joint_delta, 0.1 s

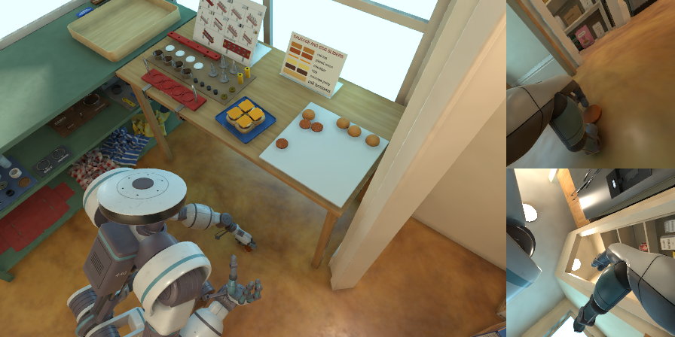R joints -6 16 2 144 33 71 55, 326 -287 849, 48 34 81, -7 -91 42, 119, tips 21 -14 152, 30 130 154, 6 130 154. L joints 51 21 -47 58 104 -27 -101, 557 47 7, 10 -22 -97, -40 88 -24, 28, tips 24 -25 133, 25 -91 135, 8 -55 93. Torso joints 147. Base. Camera 182 -603 1998, 32 45 -83, 77 -64 -5

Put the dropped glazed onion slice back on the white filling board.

Rt500500500i500500500m500500500 L509510471513470520551499t500500500i500500500m500500500 B500500500
